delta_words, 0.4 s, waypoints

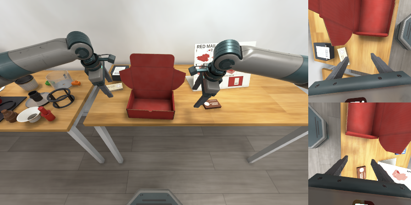R 212 407 431, -4 95 30, 8 -30 95, 93. L -238 400 493, 5 95 31, 19 30 -93, 90. Base. Head 0 46. Camera 543, 0 72 69, 100 0 0

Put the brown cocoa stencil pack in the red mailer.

R right 125 down 12 away 53 tipnear 14 ccw 11 tipleft 6 L left 72 down 32 away 104 tipnear 13 ccw 4 tipright 8 B500500500 E499500
